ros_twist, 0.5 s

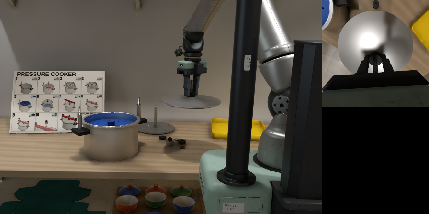R 483 220 243, 0 0 -100, 64 -77 0, 33. Base. Camera -830 323 498, 97 1 -23, 1 -100 2

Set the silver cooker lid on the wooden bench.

twist: {linear: {x: 0.003, y: -0.216, z: -0.095}, angular: {x: 0.00, y: 0.00, z: 0.00}}
gripper: {position: 0.023}
cmd_vel: {linear: {x: 0.000, y: 0.000}, angular: {z: 0.000}}
